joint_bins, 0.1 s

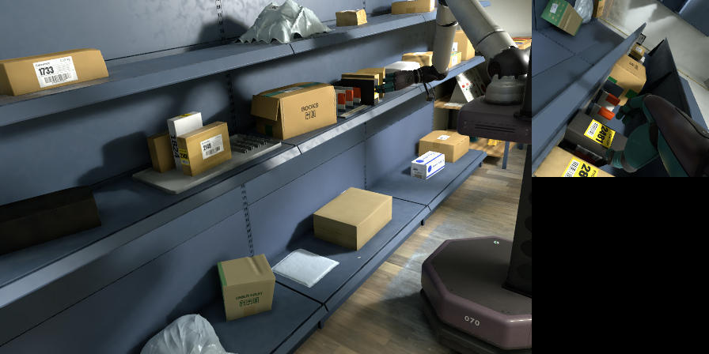R joints 26 49 -15 104 -79 -89 -56, 582 -125 879, 98 11 -15, -11 99 -2, 51, tips 15 14 124, 24 80 125, 6 79 125, -10 40 66, -21 40 59. Torso joints 585. Base. Camera -362 1448 1258, 68 -62 -39, -70 -71 -10

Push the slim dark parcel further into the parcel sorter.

126 128 125 120 113 125 142 136 128 128 128 128 128 128 128 128 128 128 128 128 128 128 128 128 128 128 128
